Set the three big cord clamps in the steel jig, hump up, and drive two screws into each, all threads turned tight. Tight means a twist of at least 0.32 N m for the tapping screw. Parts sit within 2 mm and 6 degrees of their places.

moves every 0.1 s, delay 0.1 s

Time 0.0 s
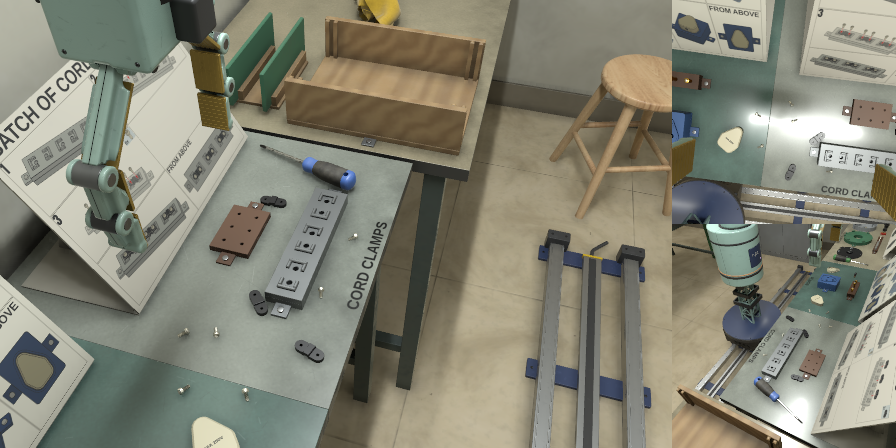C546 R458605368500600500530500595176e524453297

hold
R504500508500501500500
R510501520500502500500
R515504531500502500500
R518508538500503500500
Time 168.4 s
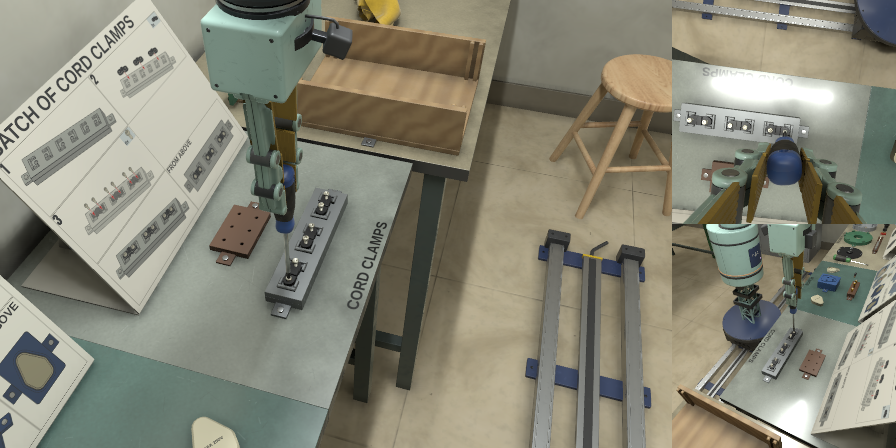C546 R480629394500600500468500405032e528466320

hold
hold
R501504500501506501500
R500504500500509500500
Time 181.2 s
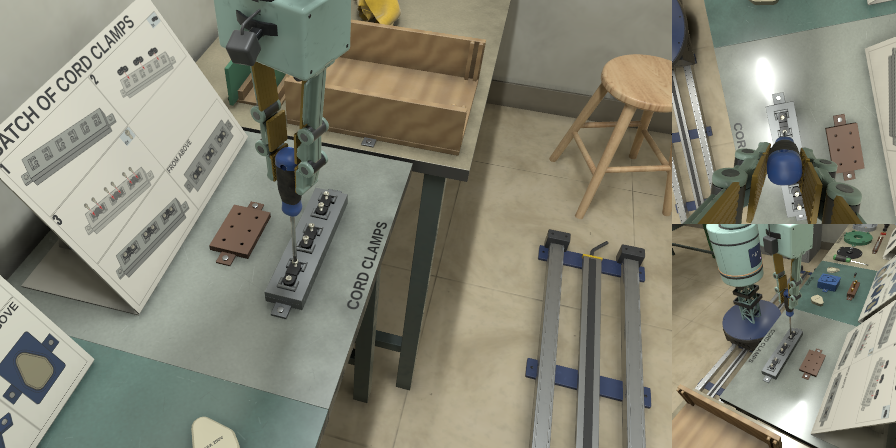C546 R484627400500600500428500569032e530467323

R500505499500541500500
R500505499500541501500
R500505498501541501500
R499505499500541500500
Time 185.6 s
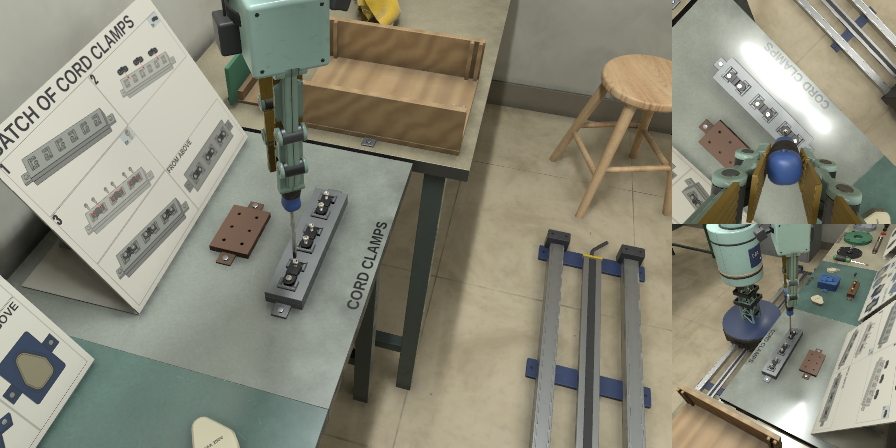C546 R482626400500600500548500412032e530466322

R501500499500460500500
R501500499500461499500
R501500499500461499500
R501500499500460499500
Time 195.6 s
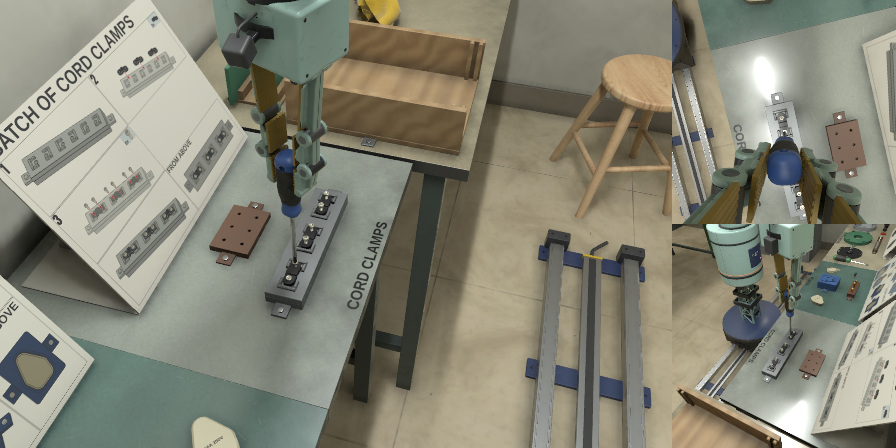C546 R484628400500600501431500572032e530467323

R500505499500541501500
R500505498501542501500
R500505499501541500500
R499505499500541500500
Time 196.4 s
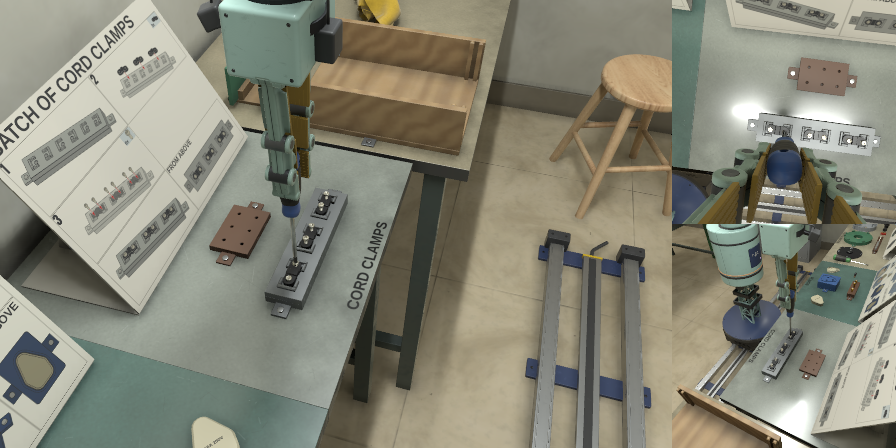C546 R484628399500600500544500590032e530466323

R498505499500542500500
R498505499500542500500
R499505500500541500500
R499505500500541500500
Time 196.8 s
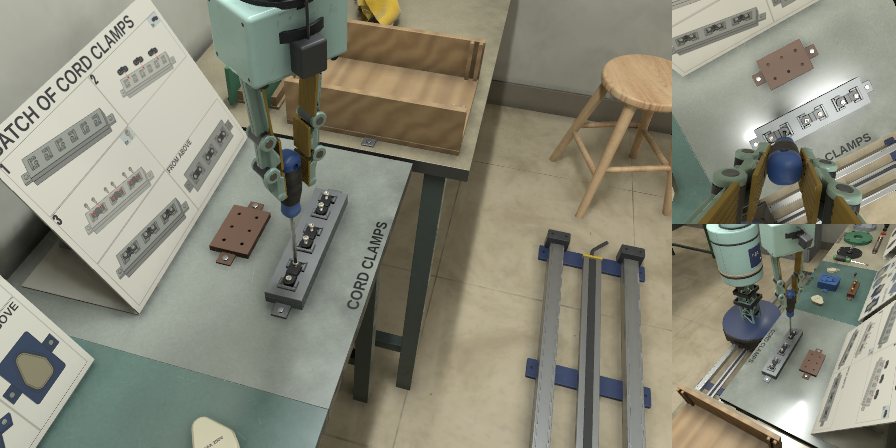C546 R483628399500600501588499548032e529467322

R499505500500541501500
R499505500500541501500
R499505501499542500500
R499505501500542501500
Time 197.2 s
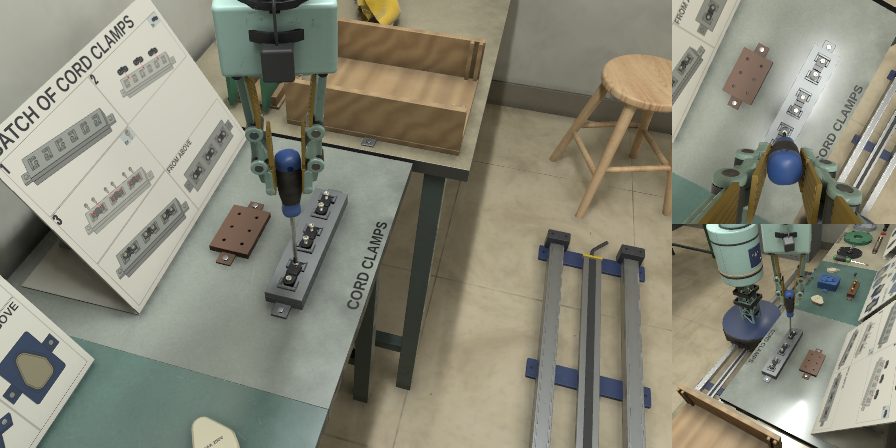C546 R483628399501600501599500490032e529467322

R499505501500541501500
R499505501500541501500
R499505502500541501500
R499505501500541501500
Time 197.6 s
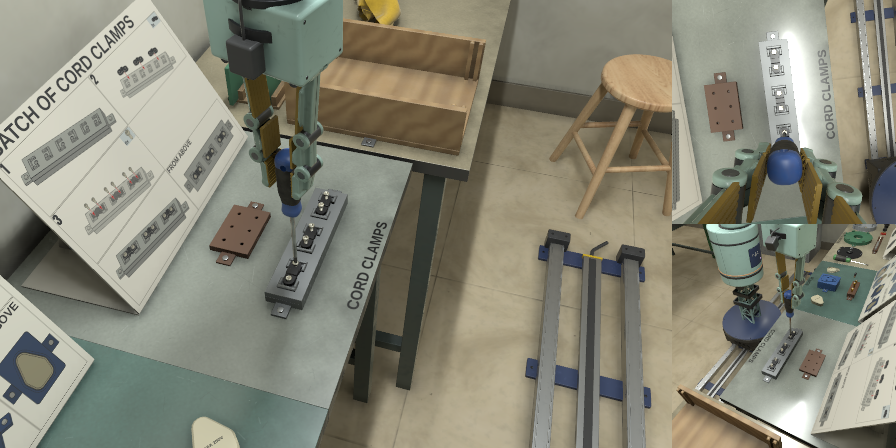C546 R482628399501600500576500435032e529467323

R500505502500542501500
R499505502500542501500
R500505501501541501500
R500505501501541501500
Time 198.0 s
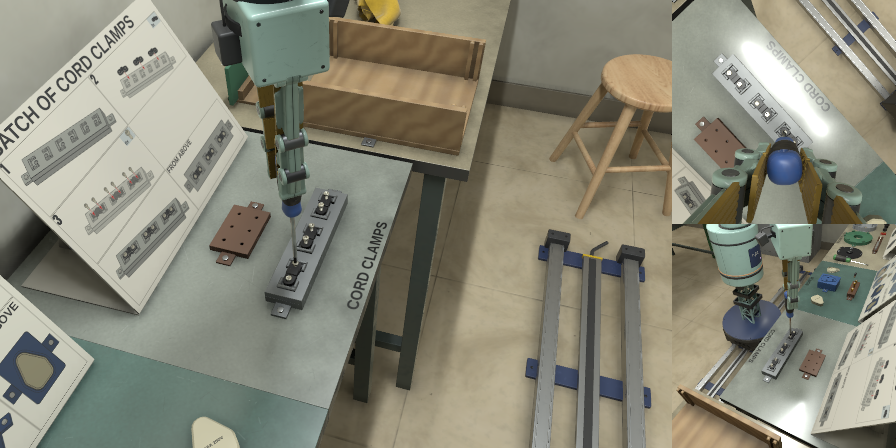C546 R482628400501600500524500403032e528468323

R501505502500542501500
R501505502500542501500
R501505502500541501500
R501505501501541500500
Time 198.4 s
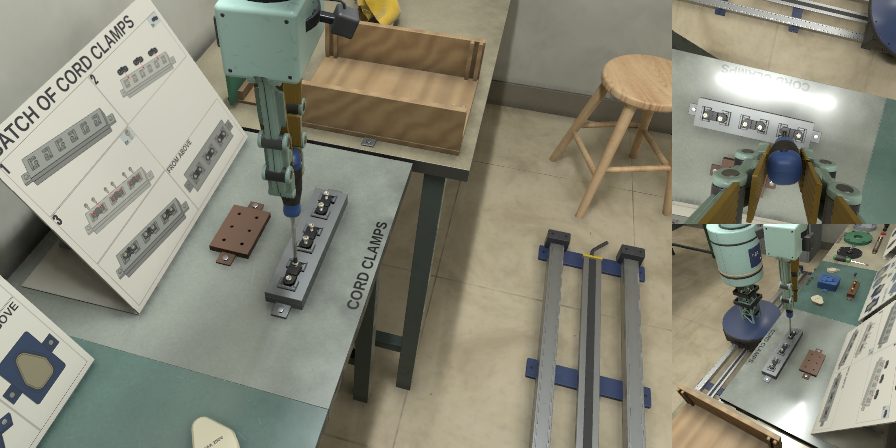C546 R482628401500600500471500404032e529468324

R500505501501531500500
R500505500501514500500
hold
R500505500500502501500
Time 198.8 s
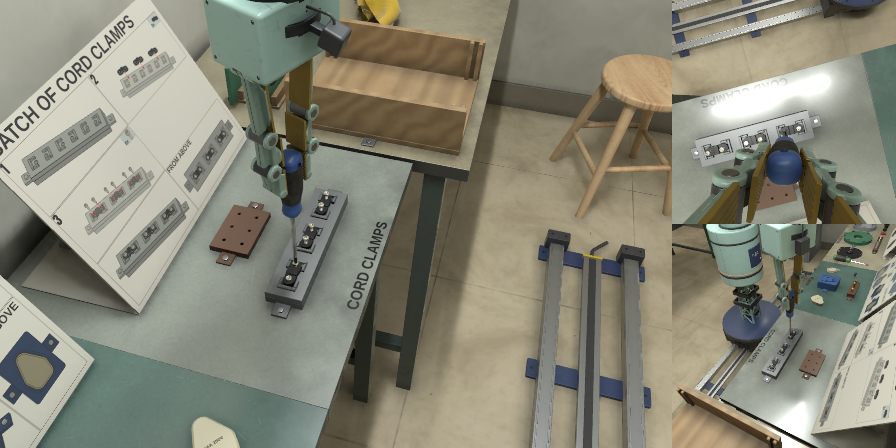C546 R482628401501600500435500424032e529468324

hold
hold
R500504500501500500500
R500499500501495500500
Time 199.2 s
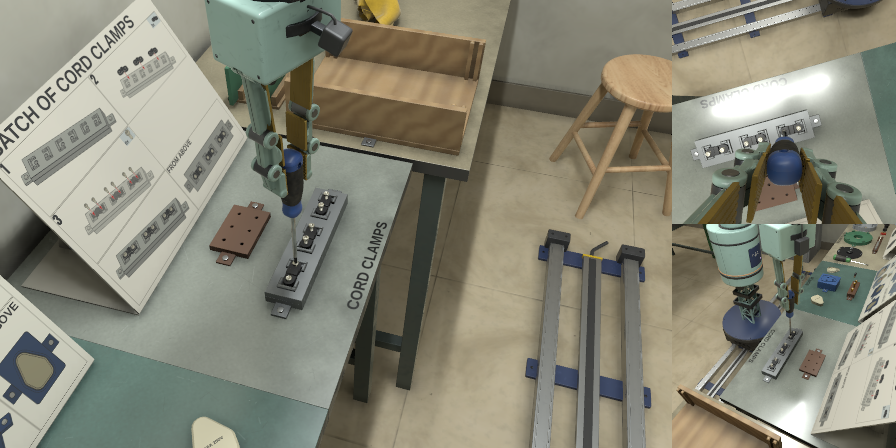C546 R482628401500600500435500424032e529468324

R500494500500488501500
R500493499500476501500
R500496499500465500500
R499500499500461499500
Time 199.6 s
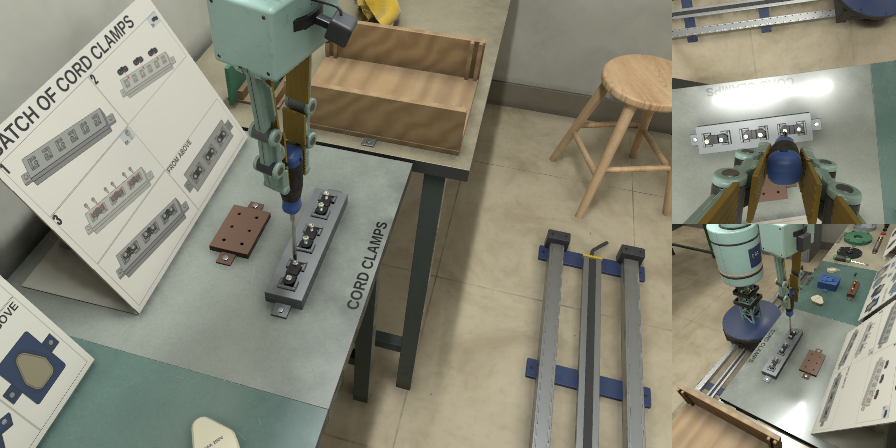C546 R482627401499600500452500412032e530467323

R499500498500460499500
R500500498500460500500
R500499499500460500500
R501499499499460500500
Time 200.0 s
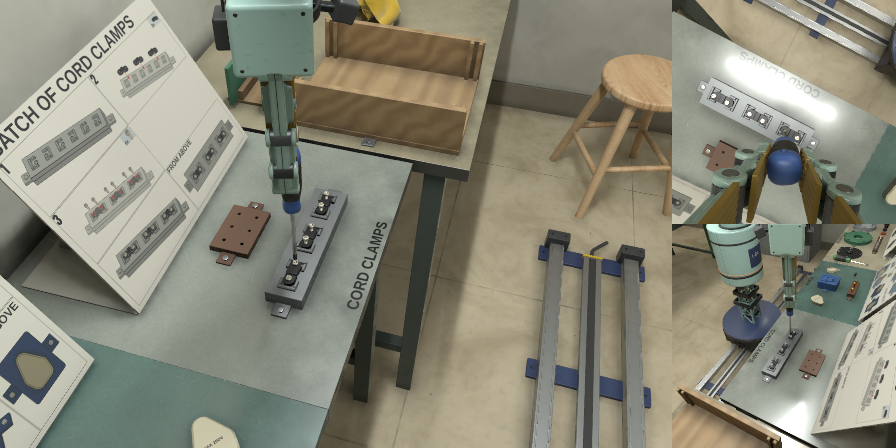C546 R482627400500600501519501402032e529466322

R501500499499460500500
R501500499500460500500
R500500499500460500500
R500500498500461500500
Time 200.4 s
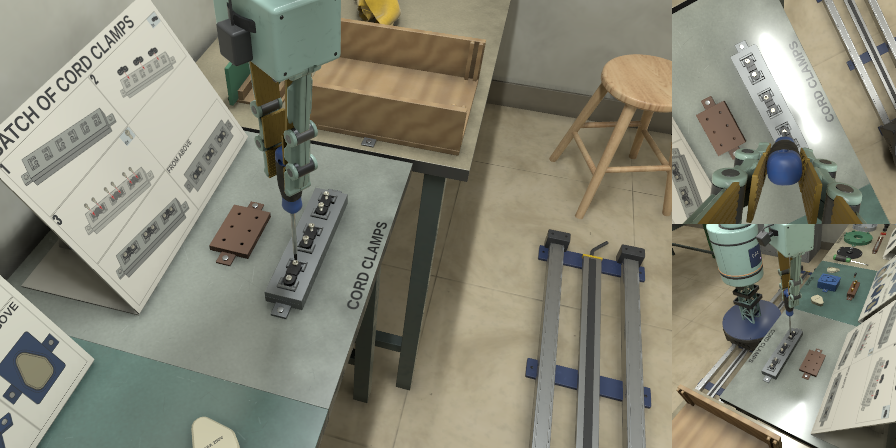C546 R482627400500600500567500426032e530466322

R501500499500461500500
R502500499500461500500
R502499500500461500500
R501500500500461499500
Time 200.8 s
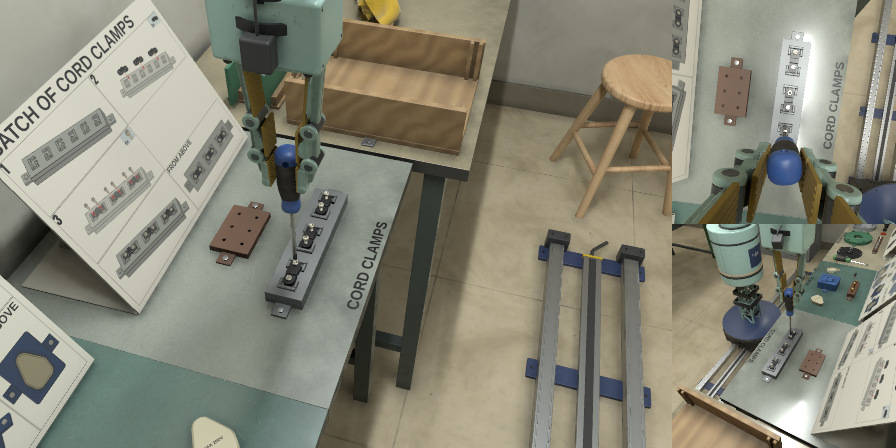C546 R483627399500600500599500485032e530466322

R501500500500461499500
R501500500500461500500
R501499500500461500500
R501499501500461500500
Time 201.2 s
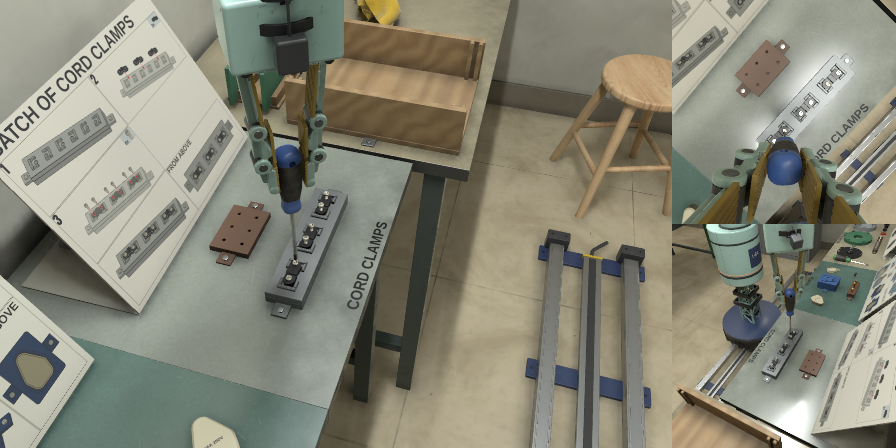C546 R483627399500600500590500544032e530466322

R501500501500461500500
R501500501500461500500
R501500501500461500500
R501500501500461500500
